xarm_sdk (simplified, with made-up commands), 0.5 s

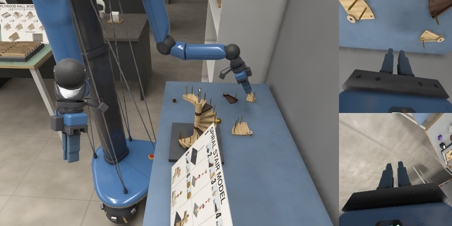R 397 -441 1058, 25 -43 -87, 96 -1 28, 16. L 548 426 883, 45 22 -87, -44 90 0, 16. Base. Camera 870 -582 1544, -50 59 -64, 77 64 -2
right.set_servo_cartesian([396.8, -440.7, 1058.3, 161.9, 24.3, 81.6])
right.set_gripper_position(144)
left.set_servo_cartesian([548.4, 426.0, 882.7, 179.9, 30.0, -154.0])
left.set_gripper_position(144)
base.move(0.0, 0.0, 0.0)

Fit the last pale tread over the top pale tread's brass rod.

right.set_servo_cartesian([395.8, -441.0, 1058.6, 161.8, 24.3, 81.6])
left.set_servo_cartesian([547.5, 425.8, 883.4, 179.9, 30.0, -154.0])
base.move(38.3, -4.9, 0.1)
